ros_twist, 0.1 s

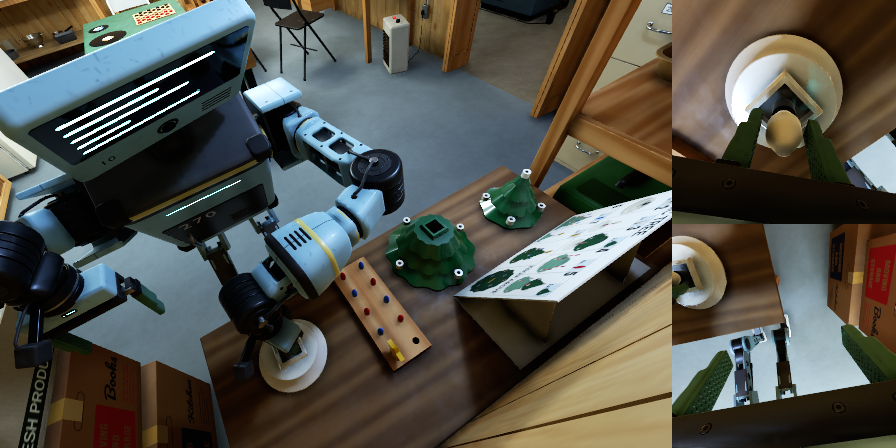R 384 -199 275, 0 0 -100, 0 -100 0, 110. L 479 0 88, 0 0 -100, -86 -51 0, 42. Base. Camera 746 67 727, -58 22 -78, 51 85 -13

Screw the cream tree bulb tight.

right_twist: {linear: {x: 0.000, y: 0.000, z: 0.000}, angular: {x: 0.00, y: 0.00, z: 0.00}}
right_gripper: {position: 0.110}
left_twist: {linear: {x: 0.000, y: 0.000, z: 0.000}, angular: {x: 0.00, y: 0.00, z: 1.03}}
left_gripper: {position: 0.038}
cmd_vel: {linear: {x: 0.000, y: 0.000}, angular: {z: 0.00}}
